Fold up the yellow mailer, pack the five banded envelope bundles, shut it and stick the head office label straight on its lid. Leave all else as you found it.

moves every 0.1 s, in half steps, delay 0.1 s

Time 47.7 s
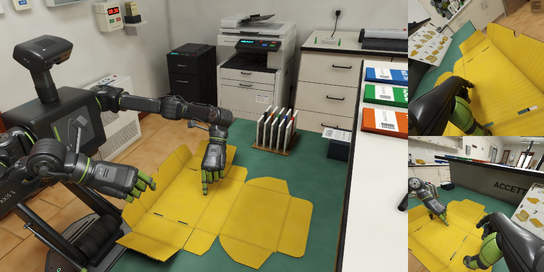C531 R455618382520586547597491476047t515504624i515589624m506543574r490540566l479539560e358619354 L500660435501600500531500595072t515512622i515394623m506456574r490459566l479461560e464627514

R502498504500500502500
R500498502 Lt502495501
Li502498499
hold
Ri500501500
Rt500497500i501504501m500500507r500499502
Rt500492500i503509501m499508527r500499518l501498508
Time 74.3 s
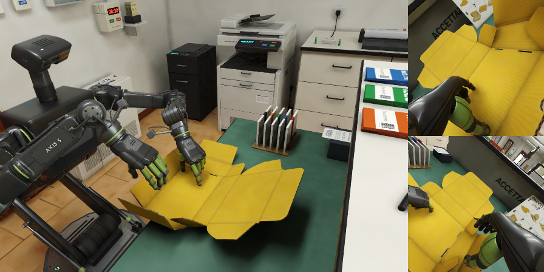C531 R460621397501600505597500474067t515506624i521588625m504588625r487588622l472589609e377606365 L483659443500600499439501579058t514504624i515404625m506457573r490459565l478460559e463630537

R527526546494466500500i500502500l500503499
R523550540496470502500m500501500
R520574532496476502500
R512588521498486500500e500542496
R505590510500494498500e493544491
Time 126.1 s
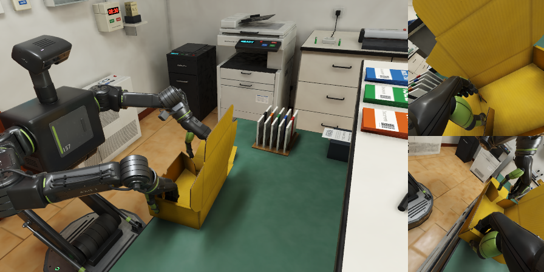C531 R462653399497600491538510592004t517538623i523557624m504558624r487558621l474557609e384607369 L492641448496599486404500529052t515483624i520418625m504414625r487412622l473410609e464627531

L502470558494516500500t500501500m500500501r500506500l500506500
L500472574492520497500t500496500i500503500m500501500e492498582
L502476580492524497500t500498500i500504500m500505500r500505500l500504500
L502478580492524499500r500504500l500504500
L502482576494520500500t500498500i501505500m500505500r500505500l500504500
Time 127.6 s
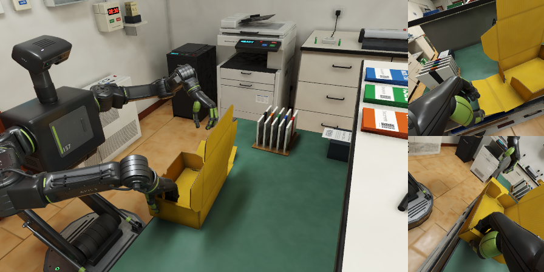C531 R462653399497600491538510592004t517538623i523557624m504558624r487558621l474557609e384607369 L495638493487592463407502538026t515474624i521434625m504433625r488433622l472431609e446631580

L503560518t500494498i500503499m500502499
L501556510t500499500i500501500m500501500
L500544504t500494499i500503500m500502500
L500530502t500491498i500505499m500503499
Lt500501500i500499500m499500500
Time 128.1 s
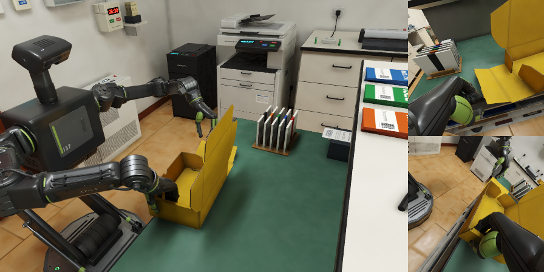C531 R462653399497600491539510592004t517538623i523557624m504558624r487558621l474557609e384608369 L496653498485590460406500534018t515470624i521437625m504436625r488435622l472433609e439633587

L498500500m500499500
hold
hold
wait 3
L498496498
hold
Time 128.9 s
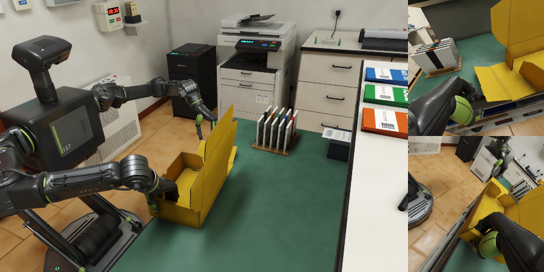C531 R462653399497599490539510592004t517538623i523557624m504558624r487558621l474557609e384608369 L496655498486591460406500534019t515471624i521436625m504436625r488435622l472433609e439633587

hold
Ri498486495m500496499r501496499 L501500490
L504502478500504500500e513504485
L505502466500506500500
L503496458500506498500
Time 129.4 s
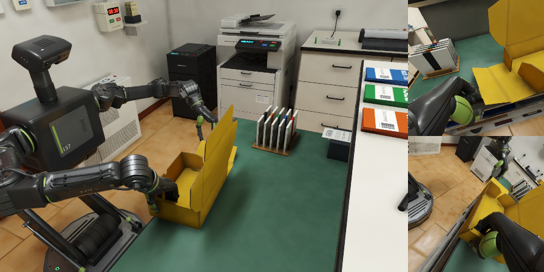C531 R462653399497599490538510592004t517538623i522557625m504558624r488557621l474557609e384607369 L497655495485591460406500535019t515471624i521436625m504436625r488435622l472433609e440634586

L495484456502504498500
L485470455
L483458459502500500500
L483454465i500499500
L485452467
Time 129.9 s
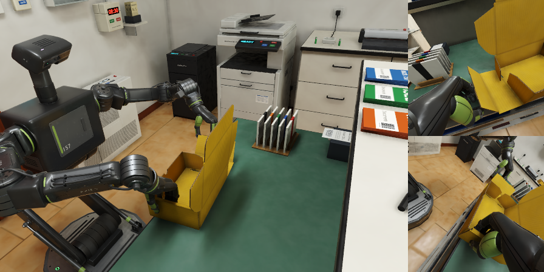C531 R462653399497600491538510592004t517538623i522557625m504558624r488557621l474557609e384607369 L495648484484591462407500537019t515471624i521436625m504436625r488435622l472433609e448636576

L485450467500502498500i500498500m500499500r500499500
Ri498486494l499500500 L484458469496504494500t500501501i500498501
L486468473493506489500t500502501i500497501m500498501r500498500l500498500
L489484485487510483500i501497500m500498500r500498500
L490496493480514476500t500503500i501495500m500497500r500497500l500497500
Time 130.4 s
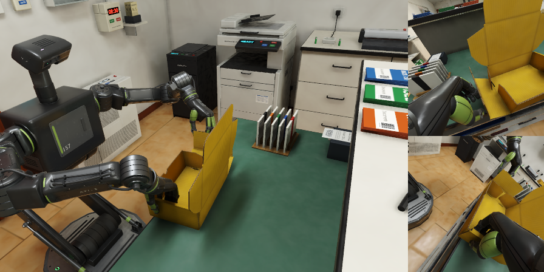C531 R462653398497600491539510592004t517538623i522556625m504557624r488557621l473557609e384607369 L492638476489590459409507540023t515472625i520434626m504434625r488434622l473432609e453634569

L494502500478514474500
L494504500478514472500t500503500i501494501m500497500r500497500l500497500
L494506500480516472500
L494506502480516474500t500503500i501494500m500497500r500497500l500496500
L496506502478514474500i500495500
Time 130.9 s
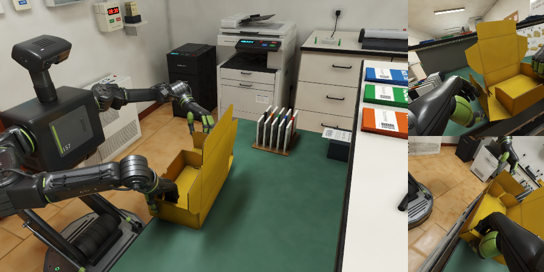C531 R462653398497600491539510592004t517538623i522556624m504557624r488557621l473557609e384607369 L491639476504582443421537548030t515475625i521429626m504430625r487430622l473428609e444638580

L496508500478514472500t500504500i500494500m500496500r500496500l500496500
L496506500478516472500
L494506500476516474500t500504500i501493500m500496500r500496500l500497500
L494508498478512478500t500503500
L494508496477512480500l500498500
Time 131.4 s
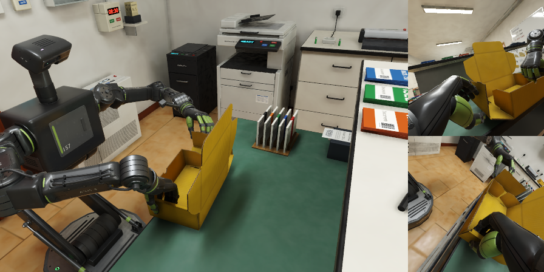C531 R462653398497600491539510592004t517537623i522556624m504557624r488556621l473557609e384607369 L490640476514566426440565547041t515480625i521423625m504425625r487425622l473423609e436639588

Rt502531485m500498499 L500506496475508480500t500504500i501495500m500497500r500497500l500496500e499466508
L500506496473504482500l500497500
L493506491471506486500t500506500i501493500m500495500r500495500l500495500e502510494
L489508487469504492500t500504500
L491510485468502496500t500506500i500494500m500494500r500494500l500495500
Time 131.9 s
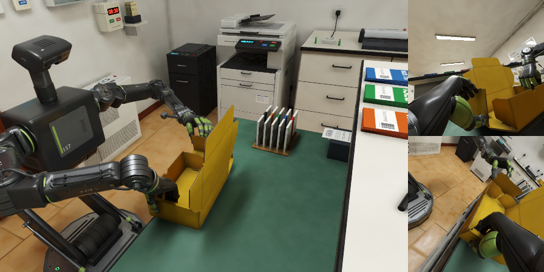C531 R462653399497599490539510592004t517538623i522557625m504558624r488557621l473557609e384607369 L490642474518542411455584531053t513486624i522416625m504421625r487420622l473418609e435636590

L491512481466502495500t504506500i500498500m500496500
L492510475470506496500t507508500i499501500m500496500r500496500l500497500
L492506467480518498500t509509501l500498500
L493500465492528497500t510510501
L496492472502534496500t507509500i500501500
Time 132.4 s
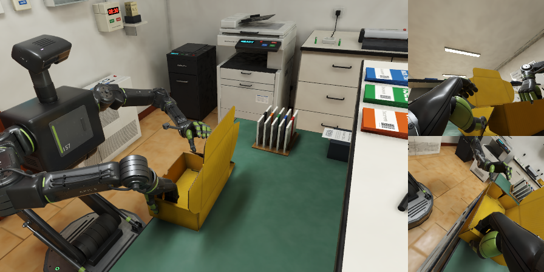C531 R462653398497599490539510592004t517538623i522556625m504557624r488557621l473557609e384607369 L488642469511520402461591514060t515490624i521414625m504415625r487415622l473412609e438645584

L496490478508534497500
L496488478512534495500t502505500
L496488476516532495500t500503500
L496490472521526494500t499501500
L494492471527520492500t498500500
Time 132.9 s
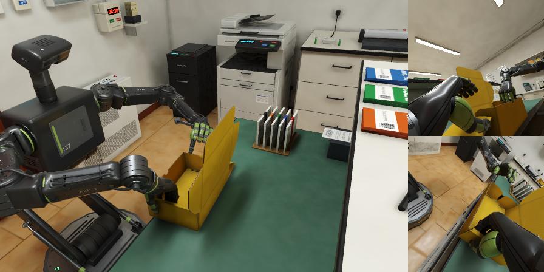C531 R462653398497599490539510592004t517538623i522556625m504557624r488557621l473557609e384607369 L486640463481531407473590535066t519496624i521414625m504415625r487414622l473412609e447638576

L492492471529518490500t497499500
L492492473527516490500t497498500
L494494479521512492500t497497500
L495496486512508495500
L496498494506504498500t498498500
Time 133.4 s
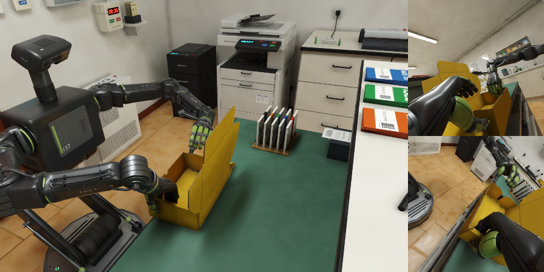C531 R462653398497599490539510592004t517538623i522556625m504557624r488557621l473557609e384607369 L485640456471553420487580558064t516493624i521414625m504415625r487414622l473412609e454627569

Lt499498500
hold
Lt499499500
L500496504
L503490510
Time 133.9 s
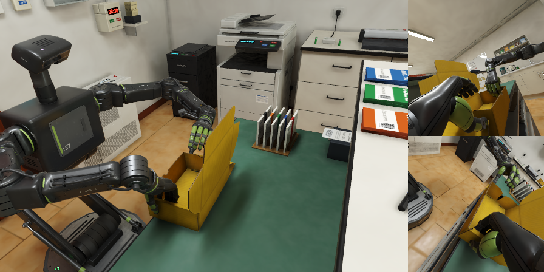C531 R462653398497599490539510592004t517538623i522556625m504557624r488557621l473557609e384607369 L484640456471555422488579560061t515491624i521414625m504415625r487414622l473412609e455626568

L506480521
L508474531t500501500
L511472539t500502500
L514472547
L514476555
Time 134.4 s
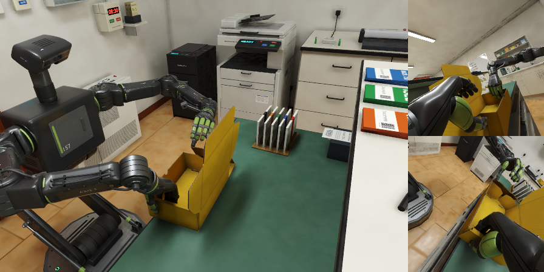C531 R462653398497599490539510592004t517538623i522556625m504557624r488557621l473557609e384607369 L487634464471554421488579560061t514491624i521414625m504415625r487414622l473412609e453624572

L511480561t501501500
L505482565
L497484570
L489486565
L490488549
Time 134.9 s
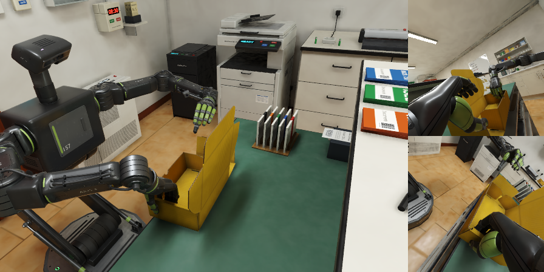C531 R462653398497599490539510592004t517538623i522556625m504557624r488557621l473557609e384607369 L488630482471554421487579559062t515492624i521414625m504415625r487414622l473412609e446621581

L494492532
hold
hold
hold
hold
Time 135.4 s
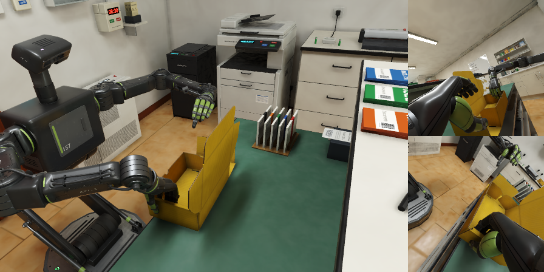C531 R462653398497599490539510592004t517538623i522557625m504557624r488557621l473557609e384607369 L487628488471554421488579560063t515492624i521414625m504415625r487414622l473412609e442621585

hold
L500494496498498500500
L505490492496494500500
L509484485494488500500
L512478481492484499500
L516472477492480499500
